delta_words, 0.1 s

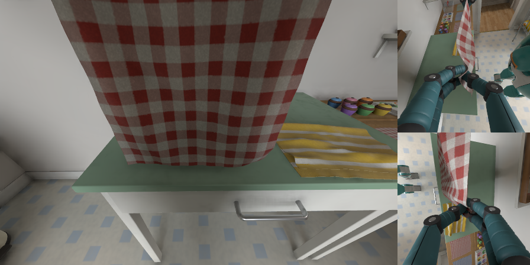R 128 -210 197, -18 91 38, 0 -39 92, 0, tips 0 -4 144, 12 3 148, -12 0 147. L -135 -207 199, 74 66 13, 1 19 -98, 0, tips 0 4 145, 12 -5 147, -12 -4 147. Base. Head 0 35. Camera 1062, 0 58 82, 100 0 0

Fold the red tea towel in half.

R right 1 down 8 near 19 tipnear 2 tipleft 1t500521487i500480489m500484490 L down 8 near 19 tipnear 1 cw 1 open 1t500478487i500517491m500519490 B500500500
